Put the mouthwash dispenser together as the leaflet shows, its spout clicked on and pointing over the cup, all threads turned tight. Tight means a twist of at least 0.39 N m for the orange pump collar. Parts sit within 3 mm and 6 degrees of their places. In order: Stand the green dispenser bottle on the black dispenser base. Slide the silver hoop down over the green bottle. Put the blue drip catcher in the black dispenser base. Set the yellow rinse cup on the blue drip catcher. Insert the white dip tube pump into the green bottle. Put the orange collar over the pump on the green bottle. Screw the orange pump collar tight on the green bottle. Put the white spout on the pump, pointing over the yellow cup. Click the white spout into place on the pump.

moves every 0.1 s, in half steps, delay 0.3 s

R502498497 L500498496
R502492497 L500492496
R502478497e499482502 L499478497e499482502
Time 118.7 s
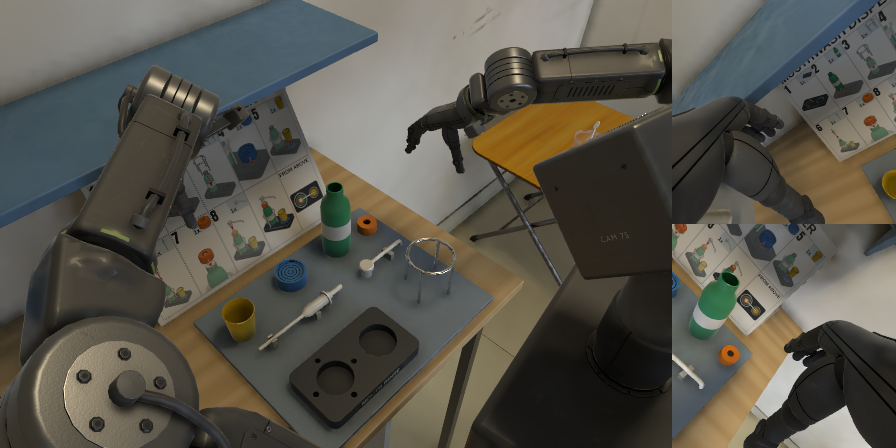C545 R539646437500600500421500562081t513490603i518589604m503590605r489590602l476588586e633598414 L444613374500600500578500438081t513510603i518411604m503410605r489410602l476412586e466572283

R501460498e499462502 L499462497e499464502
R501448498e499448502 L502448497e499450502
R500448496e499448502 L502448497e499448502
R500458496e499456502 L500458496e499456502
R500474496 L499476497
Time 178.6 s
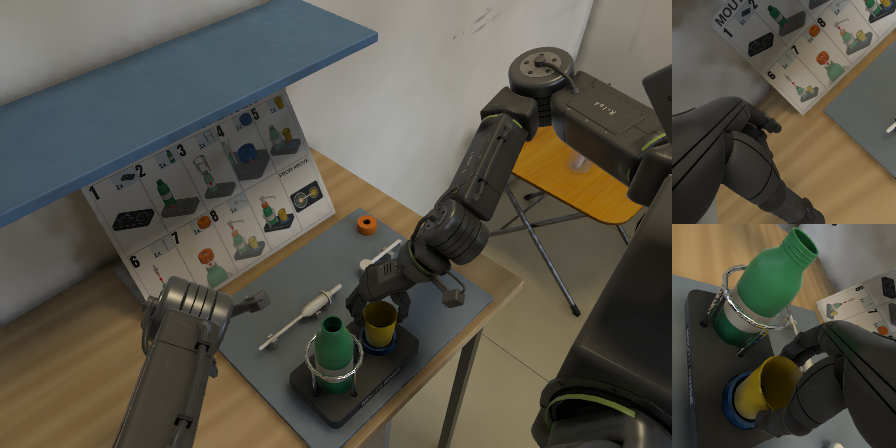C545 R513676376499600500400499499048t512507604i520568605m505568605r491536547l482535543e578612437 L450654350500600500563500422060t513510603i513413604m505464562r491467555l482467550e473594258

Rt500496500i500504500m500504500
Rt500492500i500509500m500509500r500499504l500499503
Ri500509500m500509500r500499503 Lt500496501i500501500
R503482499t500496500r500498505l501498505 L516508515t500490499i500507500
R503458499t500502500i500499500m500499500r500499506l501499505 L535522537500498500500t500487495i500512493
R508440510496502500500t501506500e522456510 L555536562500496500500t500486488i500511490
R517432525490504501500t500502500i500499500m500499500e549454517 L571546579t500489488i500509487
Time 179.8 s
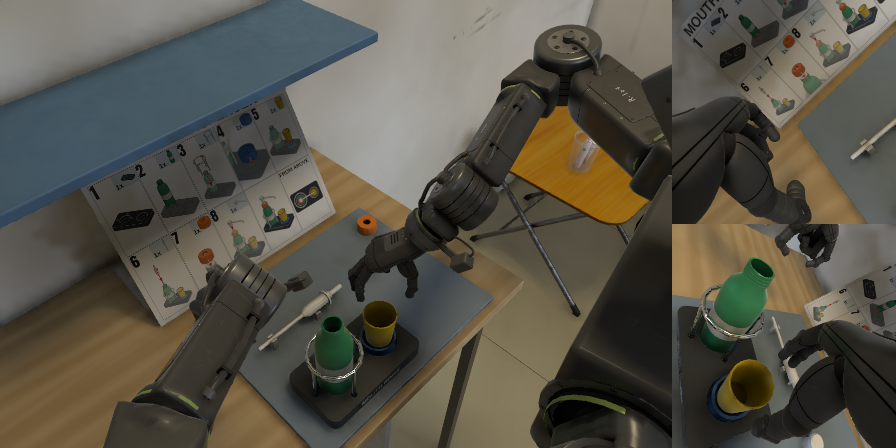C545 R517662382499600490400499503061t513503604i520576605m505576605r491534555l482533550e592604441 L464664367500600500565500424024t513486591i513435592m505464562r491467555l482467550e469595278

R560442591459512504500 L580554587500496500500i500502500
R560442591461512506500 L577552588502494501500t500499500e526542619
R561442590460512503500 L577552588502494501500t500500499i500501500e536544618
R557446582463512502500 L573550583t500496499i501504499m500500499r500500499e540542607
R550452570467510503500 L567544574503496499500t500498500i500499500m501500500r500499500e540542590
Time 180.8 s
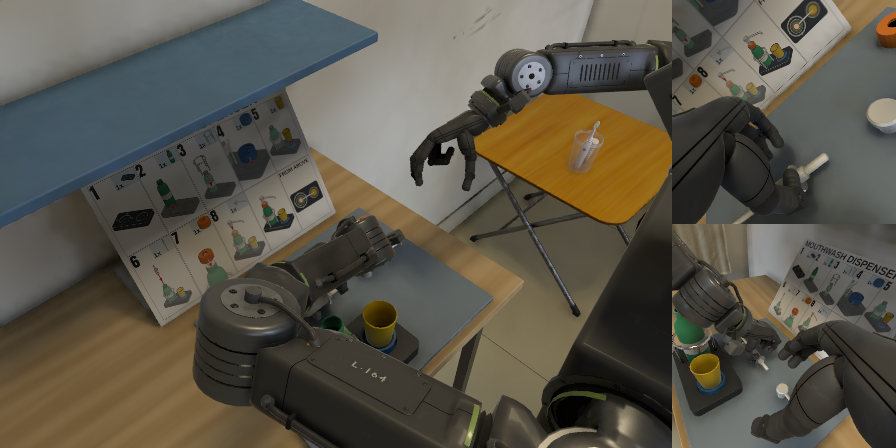C545 R540640416489582443402500520060t513503604i520576605m505576605r491534555l482533550e642608435 L493685402500600500570500429015t514480590i514442591m506464562r491466555l482467550e478610322

hold
hold
L499510497
L498526496
L499540494t500499500i500501500m500500499
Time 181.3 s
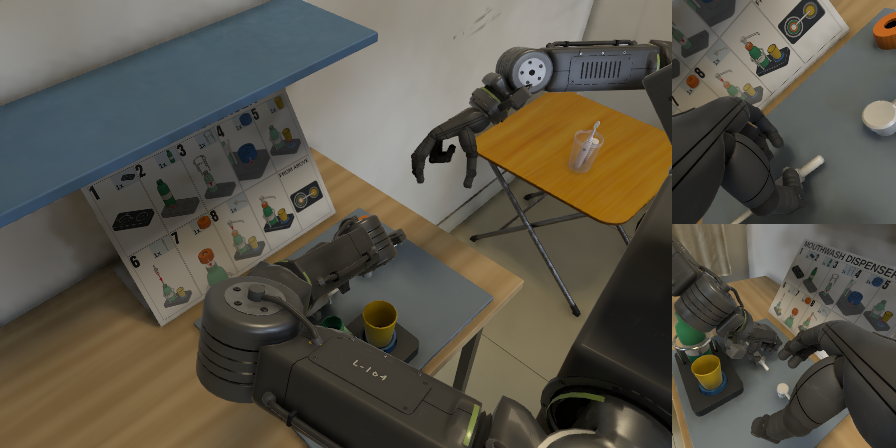C545 R540640416489581443402500520060t513503604i520576605m505576605r491534555l482533550e643608435 L493685402500600500570500429014t514479590i514442591m505464563r492466556l482467550e478610323

L499546494t500496499i500503499m500500498r500500498l501500499
L499536494t500498500i500502500m500499500r500500499l500500501
Lm500500501l500500501
Lt500502501i500499501m500500501r500500501
Lt500501500i500501500
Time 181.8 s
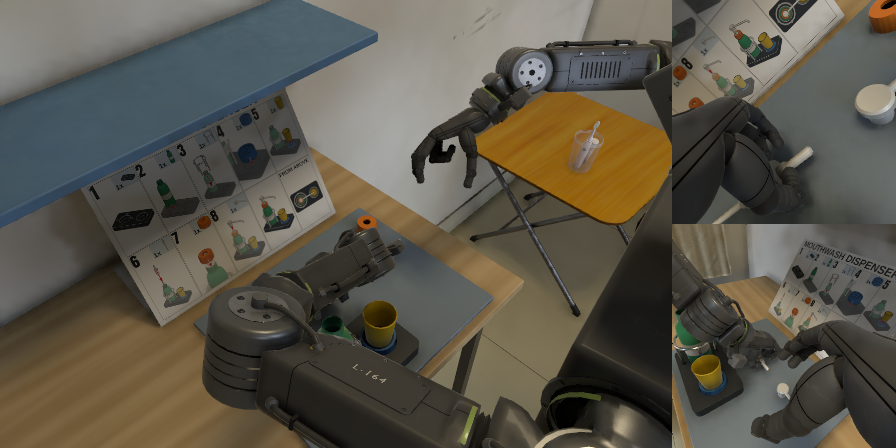C545 R540640416489581443402500520060t513503604i520576605m505576605r491534555l482533550e643608435 L493693401500600500570500429010t514477590i514444591m505463562r492466555l482467549e478616323

Lt501497499i501504499m500500498r500500499l501500499
Lt501494498i501507498m500500497r500500497l501500498
Lt501493498i501506498
Lt500502501i500499501m500500499r500500499
Lt500500502i500502502m500500503r500500502l500500502
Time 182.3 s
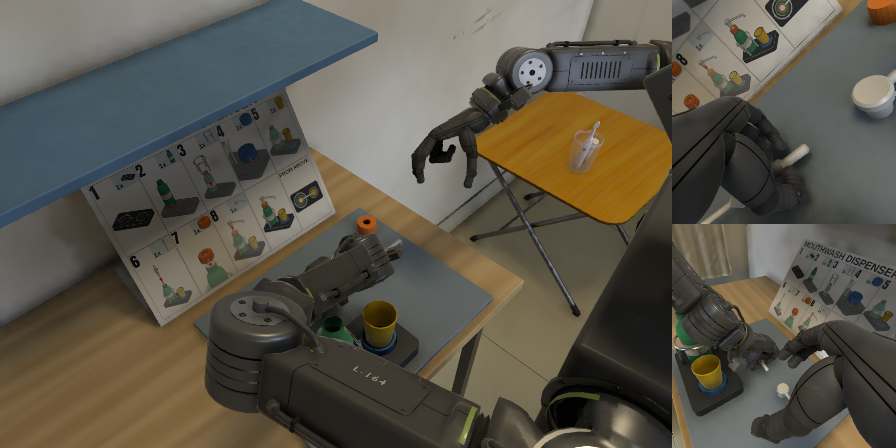C545 R540640416489581443402500520060t513503604i520576605m505576605r491534555l482533550e643608435 L493694401500600500570500429007t515475589i515447590m505463561r492466554l482467549e478616323

Lt500504502i500503502m500500503
Lr500500502
Li501505500
Li501505500
Li501505500
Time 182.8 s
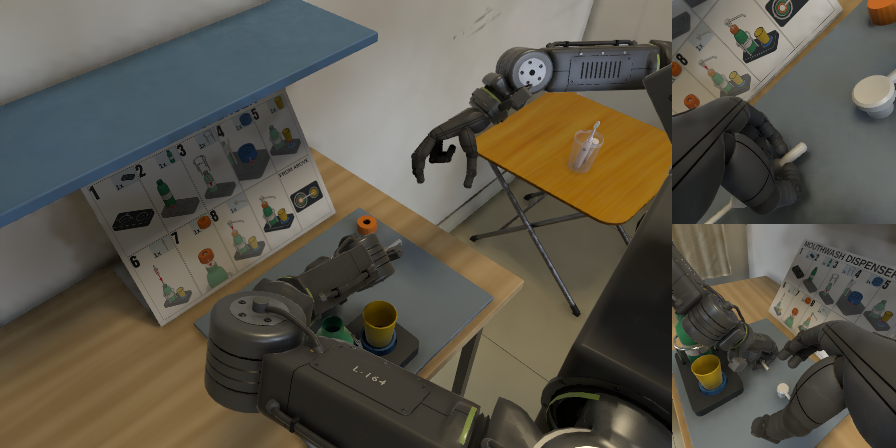C545 R540640416489581443402500520060t513503604i520576605m505576605r491534555l482533550e643608435 L493694401500600500570500429005t515476591i515451592m505464562r492467555l482467550e478616323

Lt500497499i500502499l500500499
Lt500499500
Lt500497500
Lt500498499i500503499m500500499
Lt500495497i501506497m500500498r500500498l500500499
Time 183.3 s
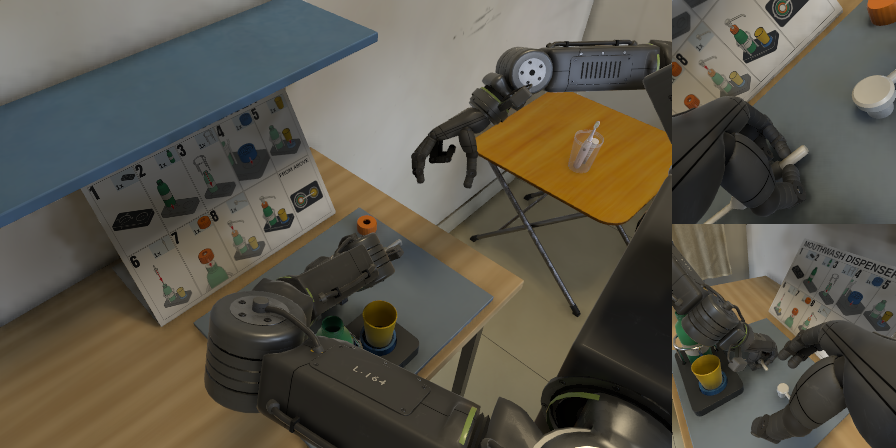C545 R540640416489581443402500520060t513503604i520576605m505576605r491534555l482533550e643608435 L493694401500600500570500429003t515475591i516456592m505464562r492467555l482467550e478616323

Lt500494497i501507496m500500497l501500498
Lm500500497r500500497
Lt500493497i501507496m500500497l501500498
Lm500500497r500500498l500500498
Lr500500498l500500498
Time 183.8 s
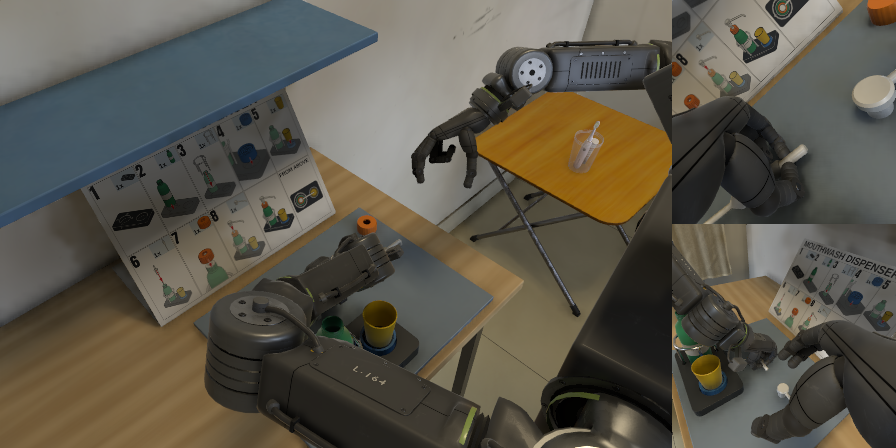C545 R540640416489581443402500520060t513503604i520576605m505576605r491534555l482533550e643608435 L493694401500600500570500429000t515474590i516458591m505463559r492467553l482467548e478616323

Lm500500497r500500498l500500498
L501498498
L501480498t501493497m500500498r500500498l500499498
L501456498e497470498
L499428494504502493500m500499498r500499498e484454480
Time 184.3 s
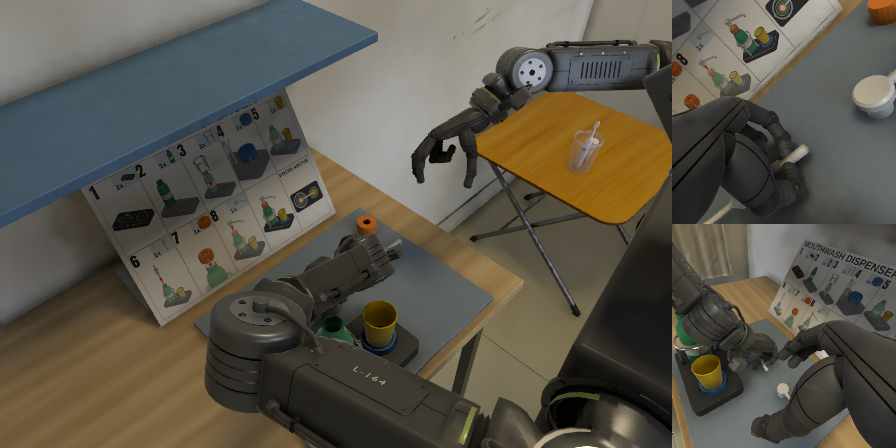C545 R540640416489581443402500520060t513503604i520576605m505576605r491534555l482533550e643608435 L493694401500600500570500429000t515474590i519458591m505463555r492467550l482467545e478616323

Re497500501 L498410489510504485500e475448458
L498400482516506475500e466452431
L498394477522508466500e465460418
L497392475525508461500e468464410
L497390475528508461500e473468406
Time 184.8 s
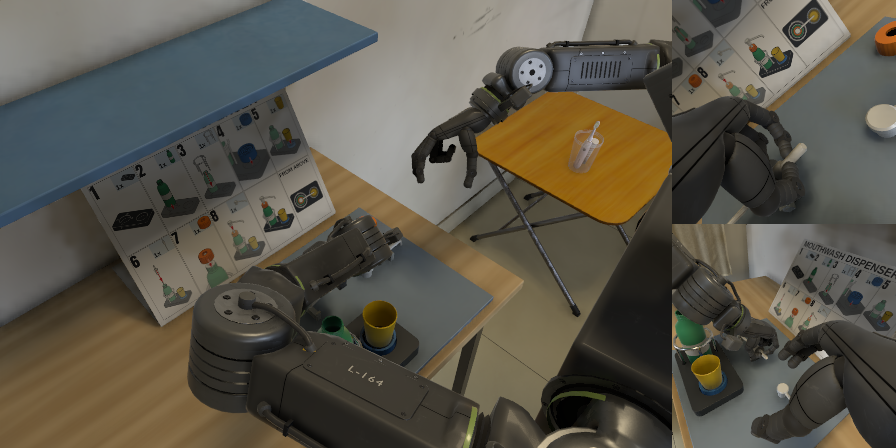C545 R540640416489581443402500520060t513503604i520576605m505576605r491534555l482533550e643608435 L493679400507600505569499428001t515474590i519458591m505462553r492466548l482466544e475607316

R501500498 L497390475528508461500
L497390475526508460500
L496390476527508458500
L496392476527508458500
L496392476529508459500e495496430
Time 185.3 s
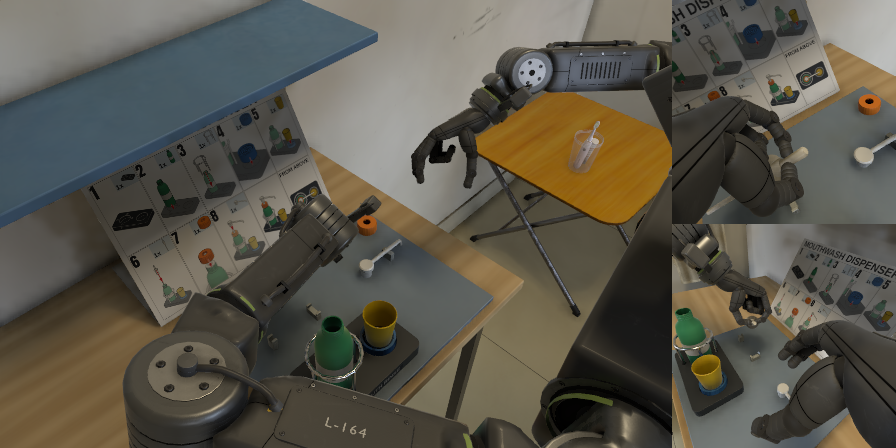C545 R540640416489581443402500520060t513503604i520576605m505576605r491534555l482533550e643608435 L493655396536591523564494423000t514473590i519458591m505462553r492466548l482466544e469601296

L496392476528508461500
L499394476528508461500
L499396476526508460500t503492497r500499499l500499499
L498402473526510460500
L499410468526510460500
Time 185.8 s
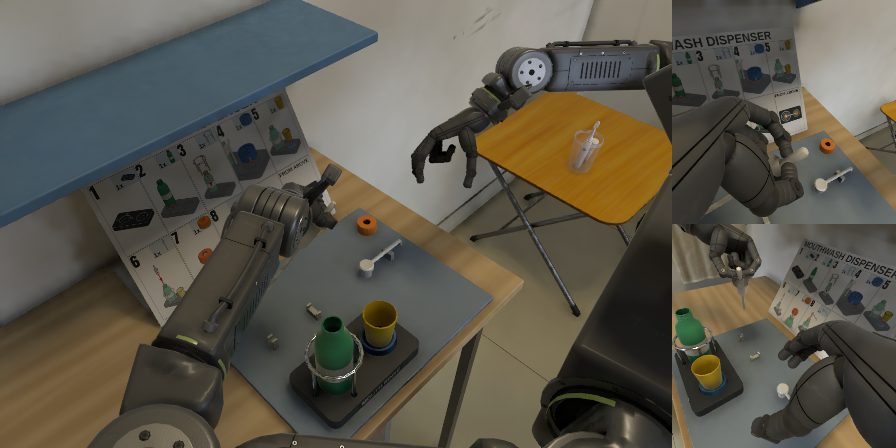C545 R540640416489581443402500520060t513503604i520576605m505576605r491534555l482533550e643608435 L493631391562570536557492418000t514473590i519458591m505462553r492466548l482466544e468600281

L502422461528508461500
L504434450529508459500r499499500
L506452432527508458500
L507470416526510460500
L511488402526510460500
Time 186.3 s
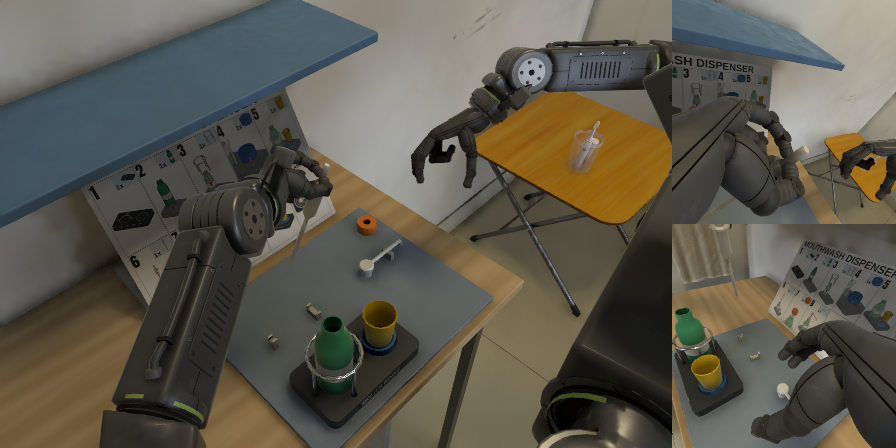C545 R540640416489581443402500520060t513503604i520576605m505576605r491534555l482533550e643608435 L494611384581540543549494413000t515473591i519458591m505462553r492465547l482465543e468608271

L511502395528510461500
L511518409522508466500e541572422
L508532436515506476500e535564446
L507530464509504487500e523546472
hold
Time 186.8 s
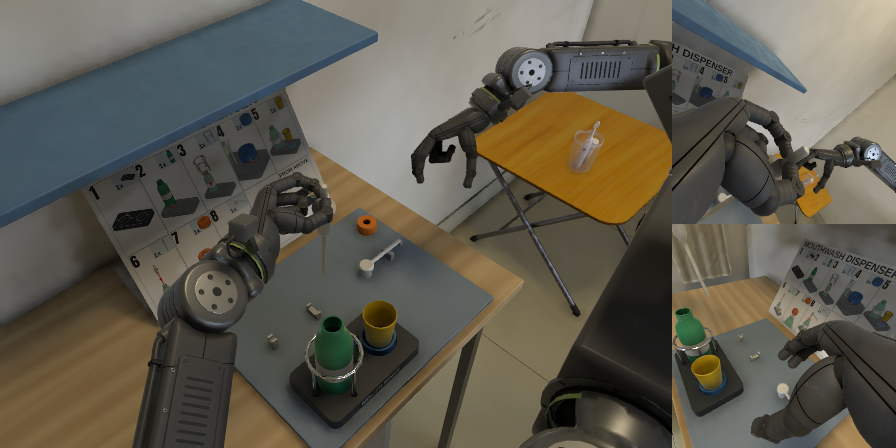C545 R540640416489581443402500520060t513503604i520576605m505576605r491534555l482533550e643608435 L496607365590506543543498410000t515473591i519458591m505462553r491464547l482465543e474622253

hold
hold
hold
hold
L501500498
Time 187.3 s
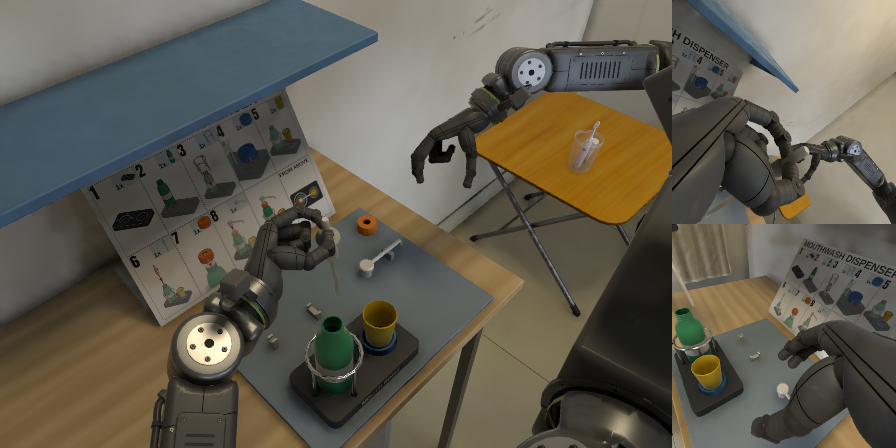C545 R540640416489581443402500520060t513503604i520576605m505576605r491534555l482533550e642608435 L496611360591499541541499409000t515473591i519458591m505462553r491464547l482465543e477628249

hold
L503502499
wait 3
L502498497491500499500
L502498497481500500500e496486502
L504496498476500501500
L504496498476500501500
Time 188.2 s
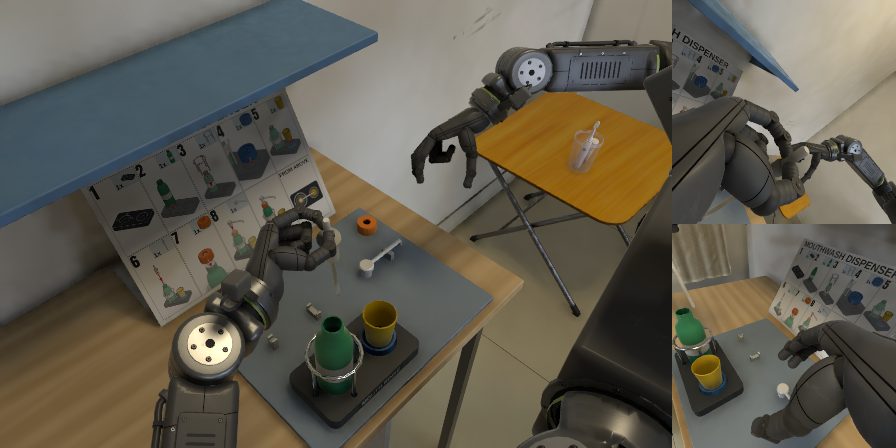C545 R540640416489581443402500520060t513503604i520576605m505576605r491534555l482533550e642608435 L497611361591499541541499409000t515473591i519458591m505462553r491464547l482465543e477628249

L503498499483500501500
L501498498490500501500
hold
hold
hold
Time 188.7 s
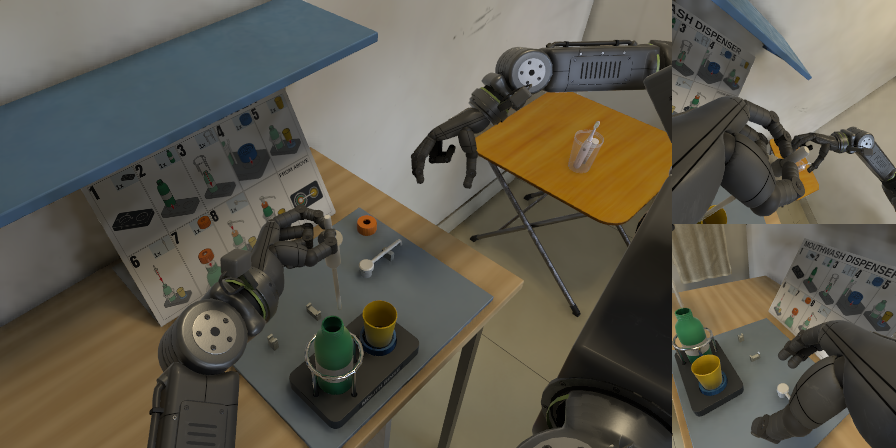C545 R540640416489581443402500520060t513503604i520576605m505576605r491534555l482533550e642608435 L497611361591506541541485410000t515473591i519458591m505462553r491464547l482465543e476623249

hold
hold
hold
L504498498
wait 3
L499504497498500503500
L498510496497500505500
L498514496494500506500
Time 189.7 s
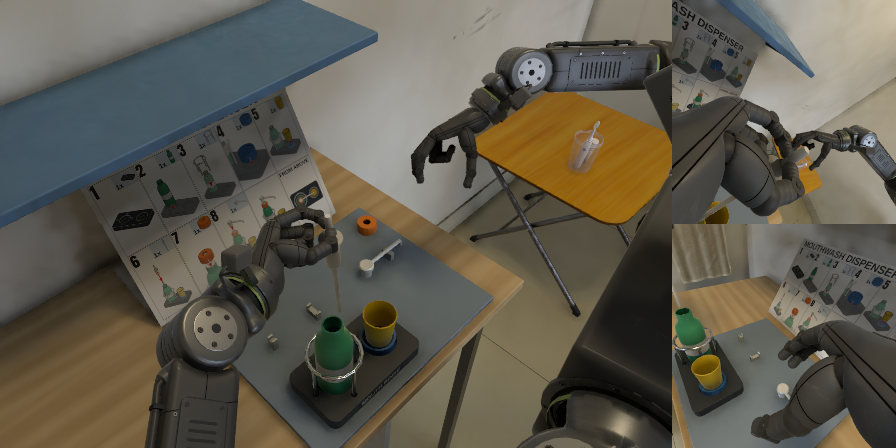C545 R540640416489581443402500520060t513503604i520576605m505576605r491534555l482533550e642608435 L497611360591506541541484410000t515473591i519458591m505462553r491464547l482465543e476623249

L498514496494500506500
L498510496
L499506497498500503500
hold
hold
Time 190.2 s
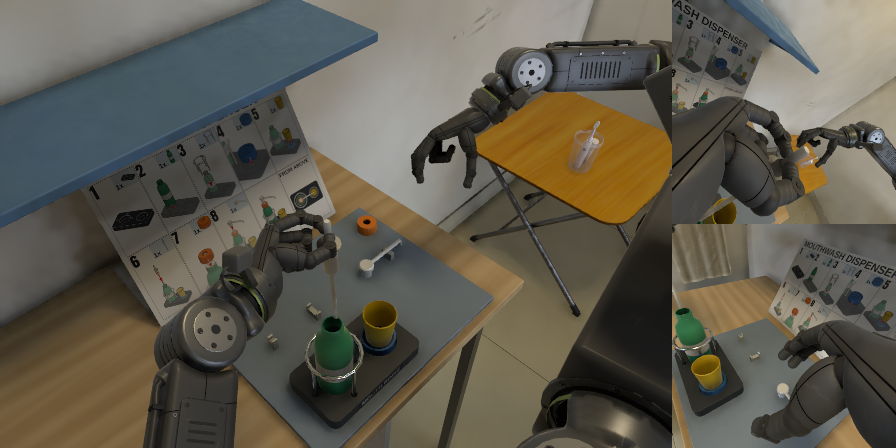C545 R540640416489581443402500520060t513503604i520576605m505576605r491534555l482533550e642608435 L496613360591511540542482411000t515473591i519458591m505462553r491464547l482465543e476623249

L502498497
L502502497
L504524498
L504552500502500501500
L503578499
L503594499
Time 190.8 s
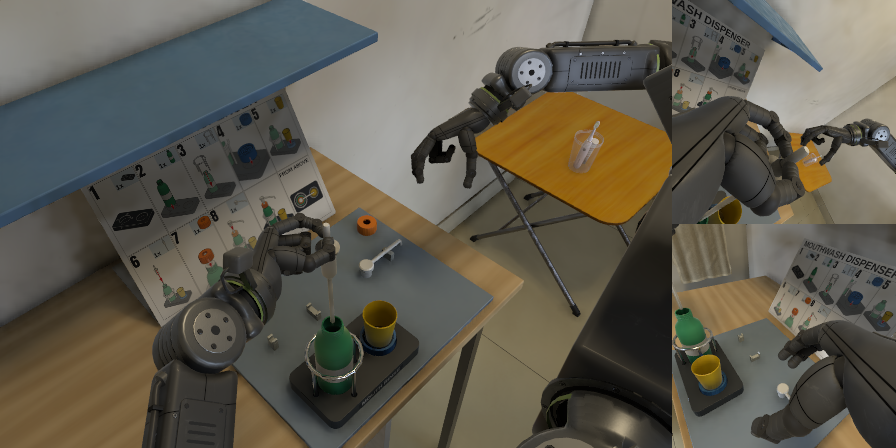C545 R540640416489581443402500520060t513503604i520576605m505576605r491534555l482533550e642608435 L496615360591512540542482411000t515473591i519458591m505462553r491464547l482465543e477623248

L502598497
L502596497
L502588497
L501578498
L501570498e507524504
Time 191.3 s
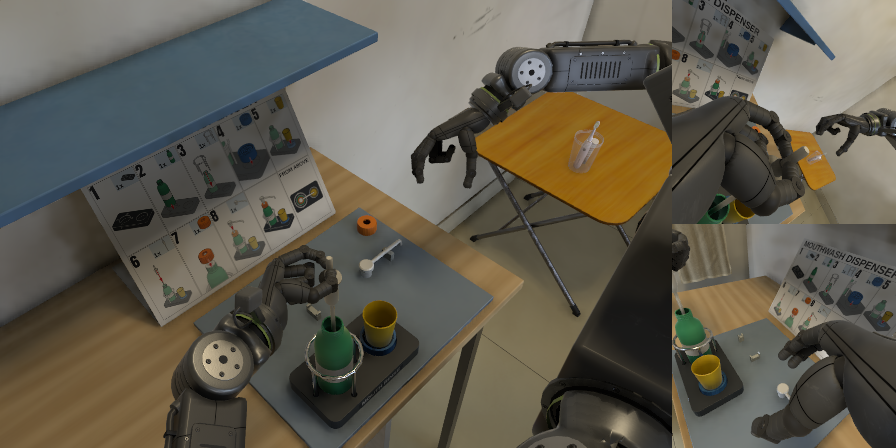C545 R540640416489581443402500520060t513503604i520576605m505576605r491534555l482533550e642608435 L497633360591512540542483411000t515473591i519458591m505462553r491464547l482465543e479631248

L501562498
L501552498
L504542498
L502526497
hold
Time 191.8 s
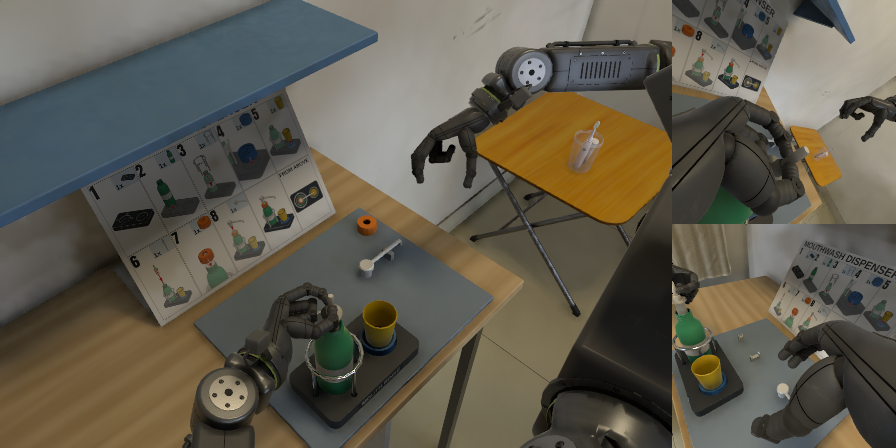C545 R540640416489581443402500520060t513503604i520576605m505576605r491534555l482533550e642608435 L497649360591512540542483411000t515473591i519458591m505462553r491464547l482465543e481637248

L501502498
hold
hold
L501500498
hold
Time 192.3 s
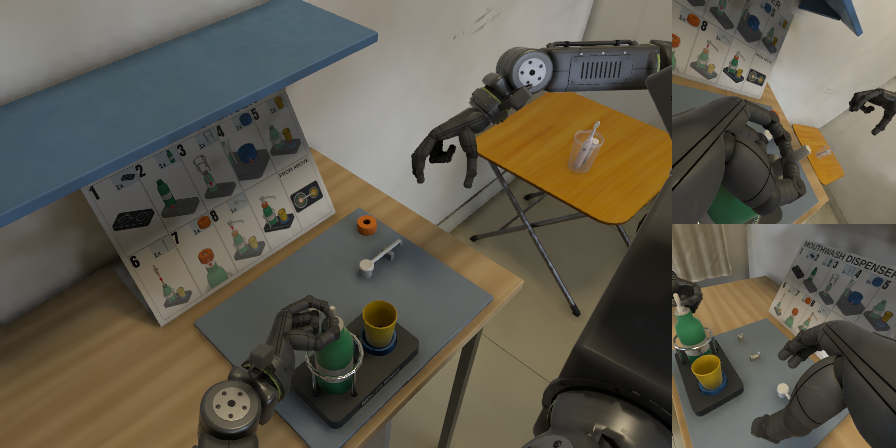C545 R540640416489581443402500520060t513503604i520576605m505576605r491534555l482533550e642608435 L497653360591512540542483411001t516473591i519458591m505462553r491464547l482465543e481638248

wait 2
R488520511509492501500 Lt501495498i499504498
R472540525518484502500 Lt500499500i500501500
R459560538525478502500 L500502500t500501500i500499500
R452570545529474502500 L497502498t500502500i500499500
R451576547531472503500 L480500490i500498500
R451576547531472503500 L463498481t500502500i501498500
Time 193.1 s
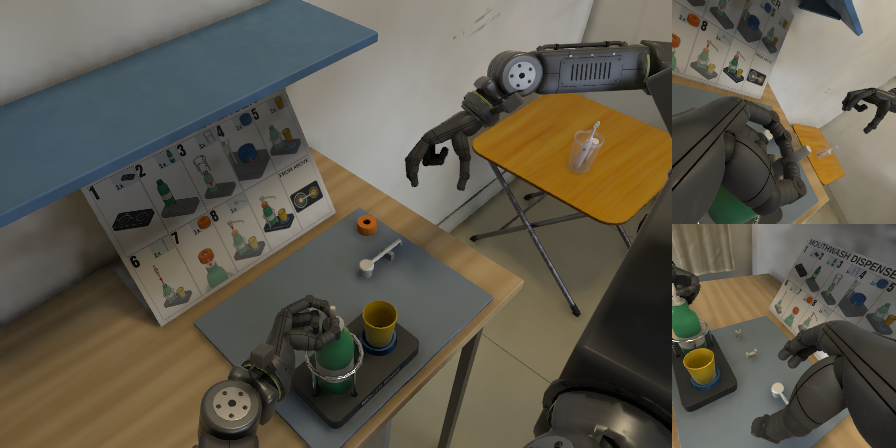C545 R536646420492586449401498512060t513503604i520576605m505576605r491534555l482533550e637608438 L497653360591512540542483411002t517475591i519457592m505462553r491464547l482465543e481638248

R452576548533472505500 L454504475500498507500t499506500i500489500m500501504r500501503l500501501
R450576548533472505500e424514515 L457512475497496515500t498510499i499485500m500500505l500502504
R451578550533470505500e421514511 L469520478498494525500t497513501i497482500m500500505r501502504l500501503
R451578550534470503500e419520507 L481526481497490531500t497515506i495482501m500500505r500501505l501502503
R451578550534472503500 L489528484496488536500t498515511i496482508m500500504l501501504
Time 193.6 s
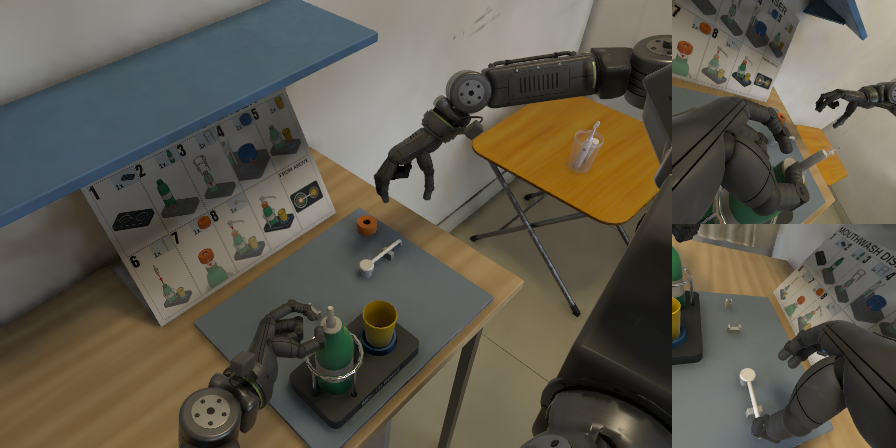C545 R525663431499595469401496490060t512503604i520576605m505576605r491534555l482533550e621611442 L490654356590516541543484411014t516482591i519447592m505463556r491465549l482466544e482637247

R452576548533472505500 L495530485497488538500t499516511i496482513m500500503
R456572543530474505500 L494532487497490538500t501513506i498489510r500500502
R462562537527478503500 L496530488498490537500t500506502
R475540524519486503500 L497522491497494527500t500500501i500499501
R490518512 Lm500500501
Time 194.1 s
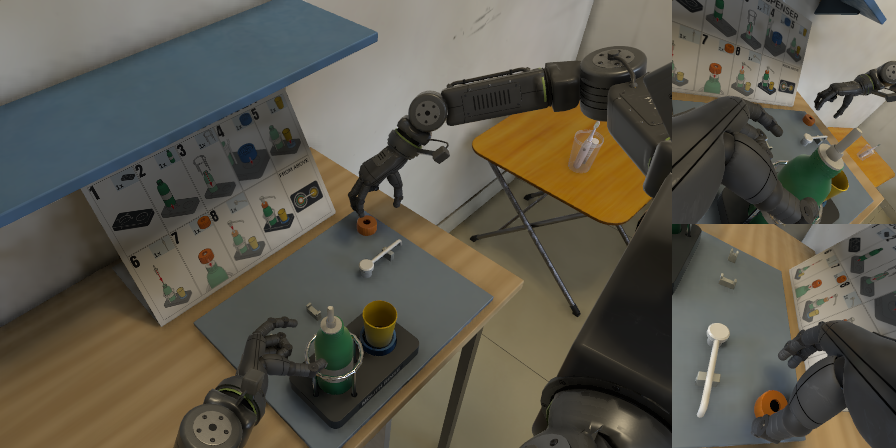C545 R514680443501600492406498467060t512503604i520576605m505576605r491534555l482533550e605617443 L486662353579539547553494416053t513506604i513417604m505463562r491466555l482468549e483633242

R498504503
hold
L503498499
hold
hold
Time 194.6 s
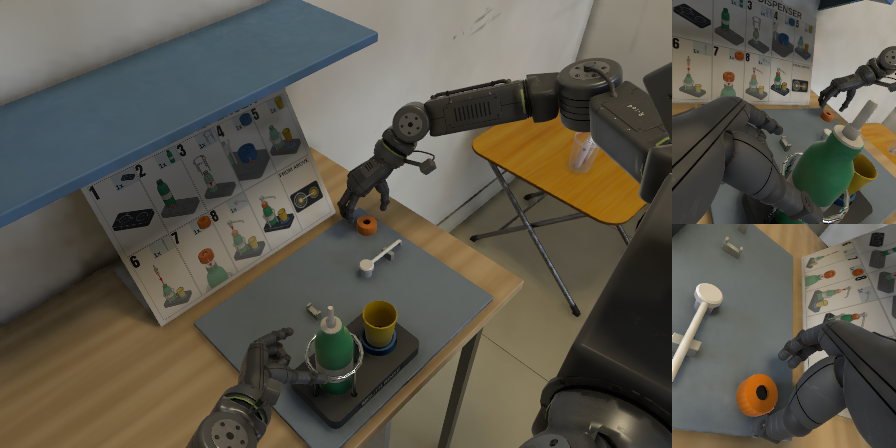C545 R511686446500600500408500461060t512503604i520576605m505576605r491534555l482533550e600619442 L485665352573549549556500417054t513506605i513416605m505463563r492466555l482467550e484631240

hold
hold
R501500498
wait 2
R501498498
hold
Li500499500
Lt500501500i502498500m499500510
Lt500503499i504497499m499490527
Lt500504499i506496499m499465539
Lt500504499m501453530
Lm501460513
Li501499500m501477502
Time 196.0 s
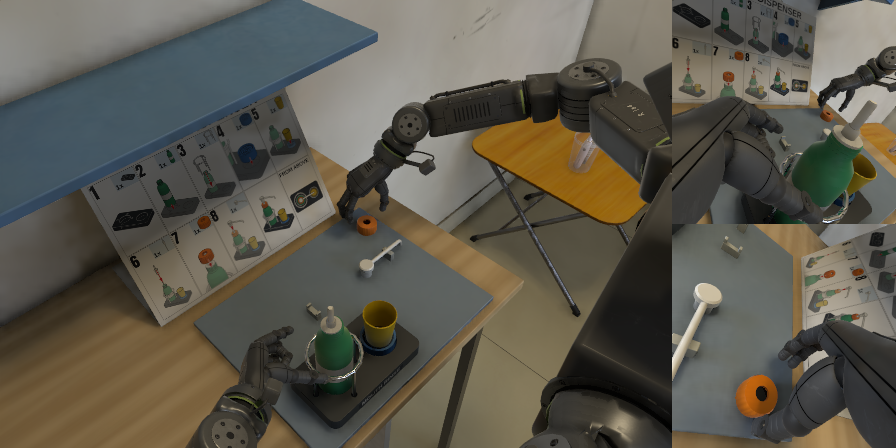C545 R510686446500600500408500461060t512503604i520576605m505576605r491534555l482533550e600619442 L485665352573548549556500417058t513507604i516414605m504459583r492466555l482467550e484631240

hold
hold
R503514499500498500500 L513502506t500495501i500505501m500504499
R503528499t500503500i500497500m500497500 L525506514t500492501i500508501m500508499
R503538499t500505500i500495500m500495500 L535508520t500492501m500505500
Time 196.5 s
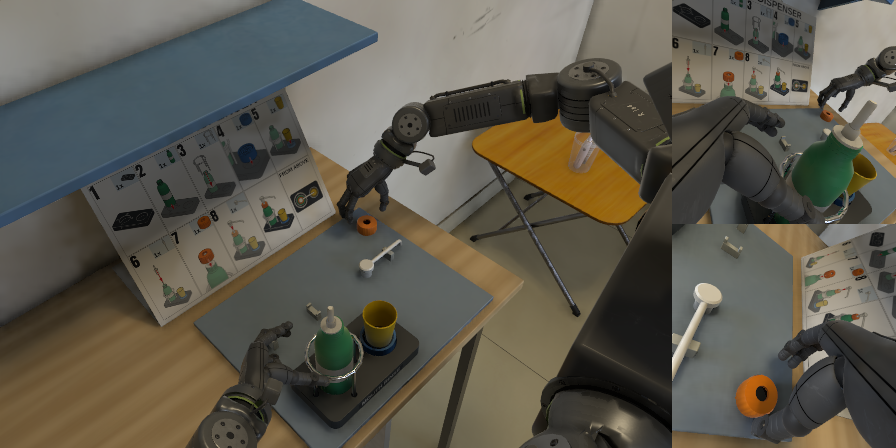C545 R510686446500600500408500461060t512503604i520576605m505576605r491534555l482533550e600619442 L485665352573548549556500417081t513511603i520410604m505410606r492466555l482467550e484631240

R503538499t500505500i500495500m500495500 L536508521500498500500t500494500i500505500m500506500
R503526499t500509500i500496500m500496500 L538508522t500494501
Rt500501500i500499500m500499500 L535508520t500483501i500508501m500510500r500499498l500499499
L525506514503500499500t500497500i500502500m500502500r500499500l500500501
Lt500505499i500499500m500499500r500500501l500500501
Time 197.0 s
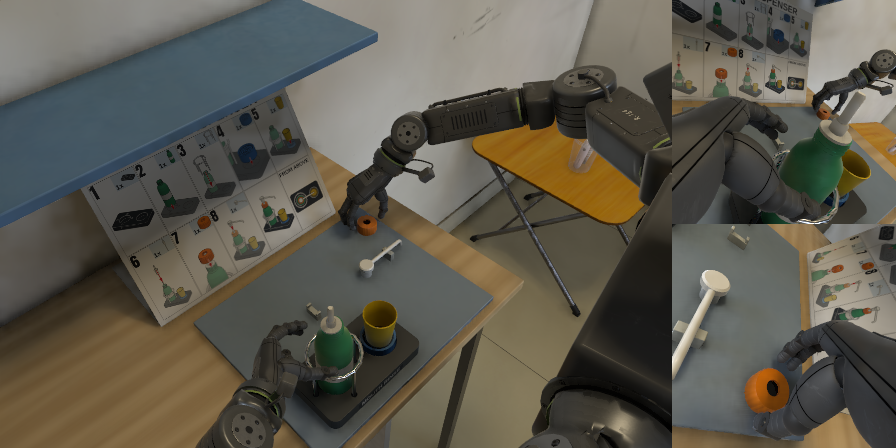C545 R511692446500600500408500460051t513508604i520571605m505571605r491534555l482533550e599623441 L491667356573548549556499417069t513501604i520420605m505419605r492466555l482467550e483633243

Rt500499500
Rt500503500i500497500m500497500 Lt500499500i500502500m500504500
Rt500505500i500495500m500495500 Lt500490500i500509500m500510500
Rt500505500i500495500m500495500 Lt500488500i500511500m500512500
Rt500505500i500495500m500495500 Li500509500m500505500
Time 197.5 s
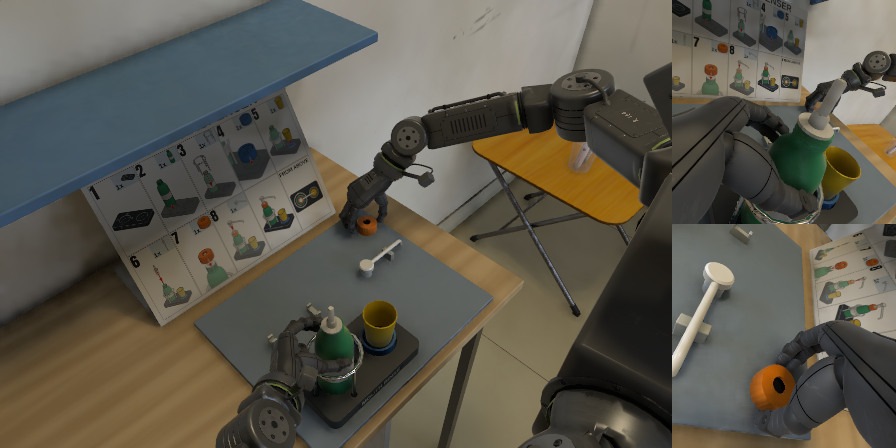C545 R511693446500600500408500460049t512508604i520570605m505570605r491534555l482533550e599623441 L494668358573548550556500417065t513499604i520422606m505422605r492466556l482467550e482634244

Rt500504500i500495500m500495500 Lt500495500i500501500r500500499
Rt500504500i500495500m500495500 Lt501480497i499506499m500508498r500500498l500500498
Rt500499500i500501500m500495500 Lt502467493i499514498m500515496r500500497l501500498
Rt501508499i500497499m500497499 Lt503464491i499517498m499518495l501500498
Rt502522495i499490498m500492497r500500498l500500498 Lt503464490i499520497m499521495r500500498l501500498
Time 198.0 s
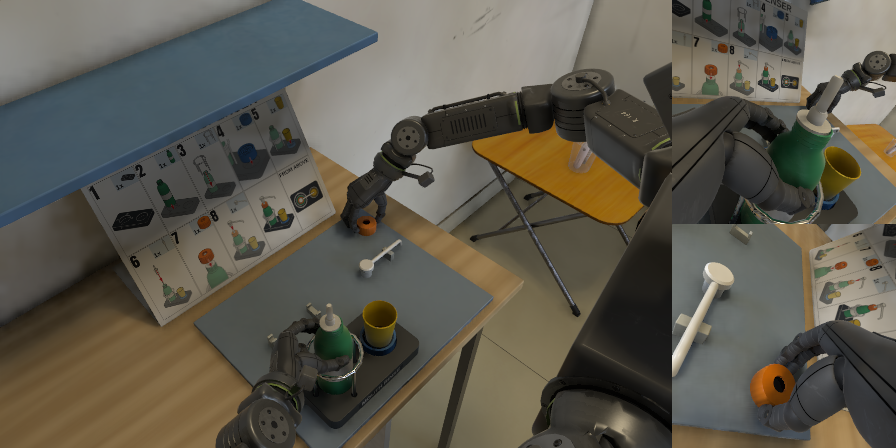C545 R511693446500600500408500460037t512514605i520563606m505563605r491534555l482533550e599623441 L494668358573548550556500417051t513493605i520429606m505429605r492466555l482467550e482634244

Rt503534489i498483496m500486494 Lr500500498
Rt503535487i498482495m499484493r500500498l501500498 Lr500500498l500500498
Rt503535487i498480495m499483494r500500498l501501498 Lt503463489r500500498l500500498
Rr500500498
Rr500500498l500500498 Lr500500498l500499498
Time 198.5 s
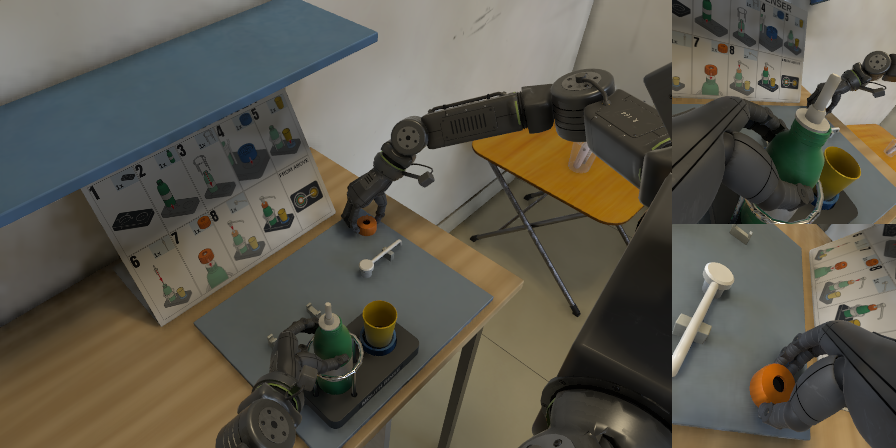C545 R511693446500600500408500460033t513516604i520562605m505561605r491534554l482533548e599623441 L494667358573548550556500417048t513491605i520430605m505430605r492466552l483467547e482634244

Rr500500498l500500498
hold
R501496498r500501498l500500498 Lt503464490r500499498l500499499
R500476496e501484503 L504500498
R500454488500498500500e504474505 Lt503465490i498518497m500520494l500499499
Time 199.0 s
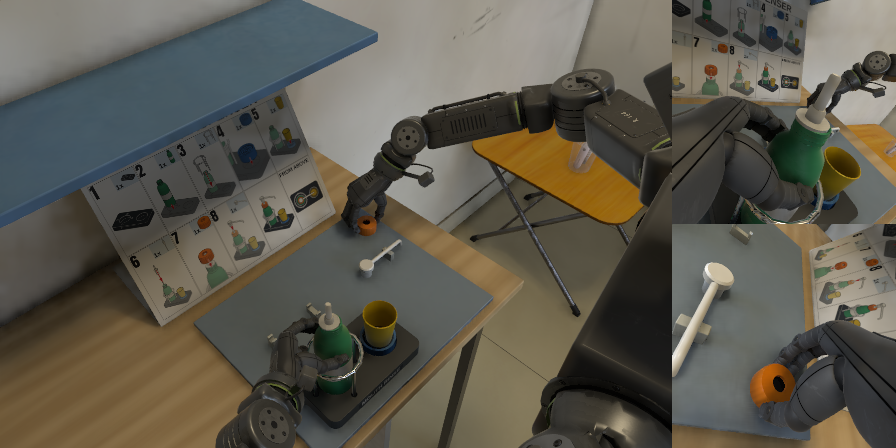C545 R511693446500600500408500460032t512516604i520562605m504561605r491534550l482534545e599623441 L494667358573548550556500417048t513490605i520430605m505430605r492466549l482466544e482634244

R496440459500486500500r500501498l500501499e504468505 L506500499t502467491m500519495r500499499
R490434431500474500500e493470503 L504502498i498517497
R486434408500464500500e483472501 L504504498t502468492
R483432397500460500500e477474499 L501506498t503467492r499499500
R482434391498458499500e469474497
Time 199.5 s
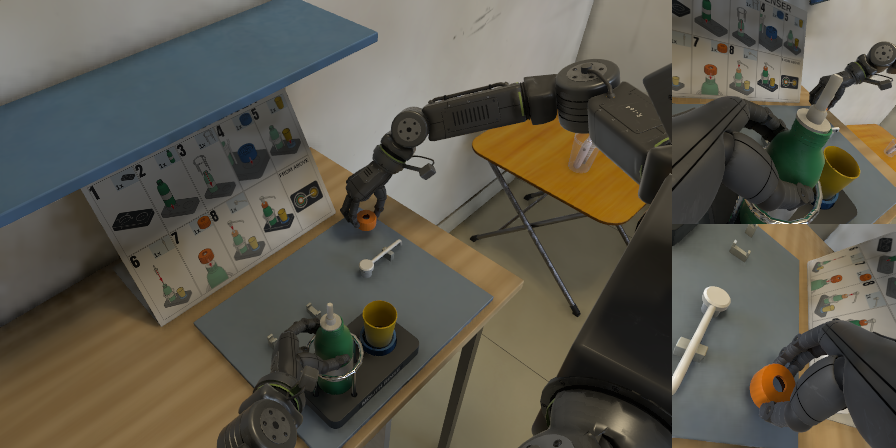C545 R510684440500600500411500454032t512516604i520562605m504561605r491536548l482535543e599618442 L495668358573548550556500417048t513491605i520430605m506430605r492465547l482465543e482634244

R482434388498458499500e461478494 L503508499
R482434388498460499500e455474492
R482434388498460499500e452474490
R482434391498460499500e446474484 L503506499497500501500
R482432391500458500500e438474481
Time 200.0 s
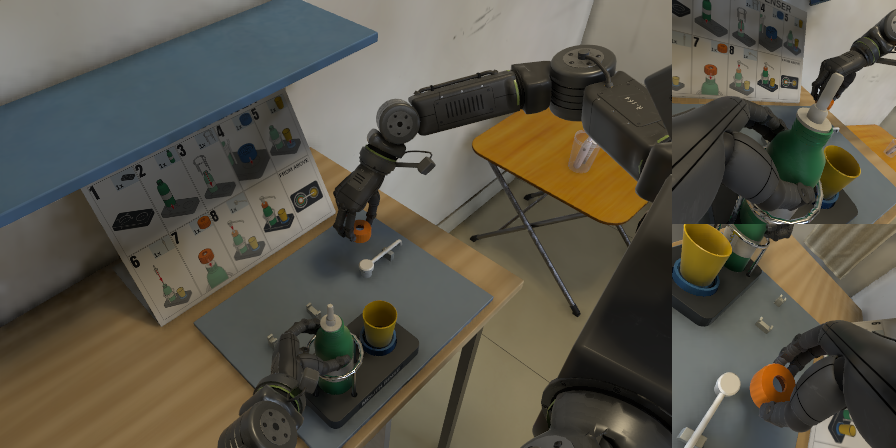C545 R506669417500600501429500429032t512516604i520562605m504561605r492536547l482535543e593612441 L495668358572547550556501417048t514491605i520430605m506430605r491464547l482465543e482634244

R482432391500458500500e436474478
R482434391498458499500e432476473
R482434391498460499500e426476467
R482434391497460501500e427476462
R482434391499460502500e424474456
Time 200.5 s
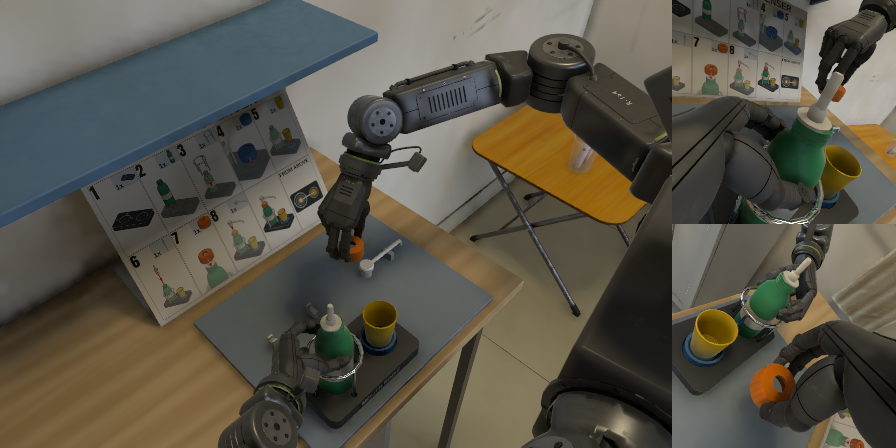C545 R501655393500600501454501411032t512516604i520562605m504561605r492536547l482535543e580606437 L495668358572548550557501418048t514491605i520430605m506430605r491464547l482465543e482634244

R484436392500460500500e424472448
R485438395500460500500e423476443
R485446402498462499500e429476440
R488468426497472501500e447488454
R494494453499484502500
